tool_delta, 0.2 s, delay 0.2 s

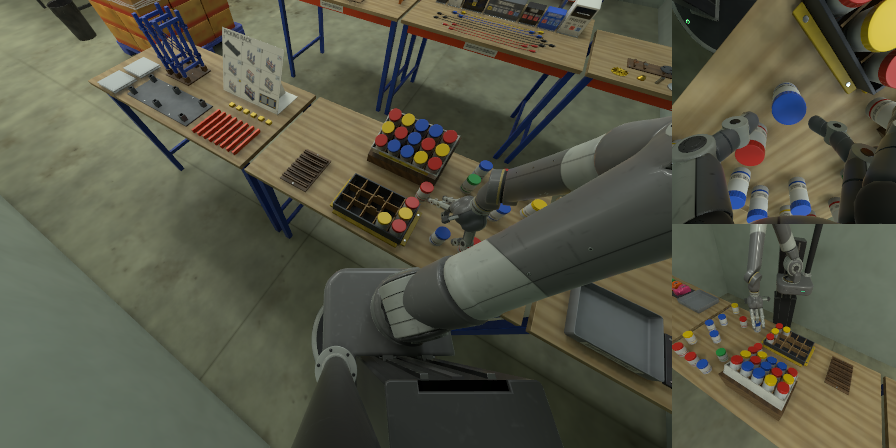R 414 733 345, -2 100 5, -22 -5 97, 62, tips 0 -44 175, 30 125 157, 0 42 178, -30 122 159. Base. Camera 858, 0 89 45, 100 0 0

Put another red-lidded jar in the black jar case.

R425455501500499500501t500500500i500500500m500500500r500503497 B500500500
